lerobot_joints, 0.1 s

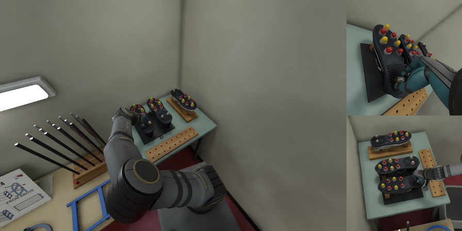R joints -93 44 -74 106 10 46 64, 464 173 940, -1 0 -100, 76 -65 0, 13, tips 13 21 105, 13 57 106, 5 36 62. Torso joints 520. Base. Camera 13 135 1490, 63 -21 -75, -32 -95 0
{"j1.pos": -93.1, "j2.pos": 43.9, "j3.pos": -74.1, "j4.pos": 105.6, "j5.pos": 10.4, "j6.pos": 45.6, "j7.pos": 63.7, "grip.pos": 16, "thumb_x.pos": 12.8, "thumb_y.pos": 21.0, "thumb_z.pos": 104.6, "index_x.pos": 13.4, "index_y.pos": 57.3, "index_z.pos": 105.6, "middle_x.pos": 5.2, "middle_y.pos": 36.4, "middle_z.pos": 61.5, "t1.pos": 520.0, "forward.pos": 0.0, "left.pos": 0.0, "turn_left.pos": 0.0}

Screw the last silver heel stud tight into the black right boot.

{"j1.pos": -92.1, "j2.pos": 25.0, "j3.pos": -69.7, "j4.pos": 117.6, "j5.pos": 2.5, "j6.pos": 23.1, "j7.pos": 37.1, "grip.pos": 16, "thumb_x.pos": 12.6, "thumb_y.pos": 21.2, "thumb_z.pos": 104.6, "index_x.pos": 13.3, "index_y.pos": 57.1, "index_z.pos": 105.6, "middle_x.pos": 5.1, "middle_y.pos": 36.3, "middle_z.pos": 62.0, "t1.pos": 519.9, "forward.pos": 0.0, "left.pos": 0.0, "turn_left.pos": 0.0}
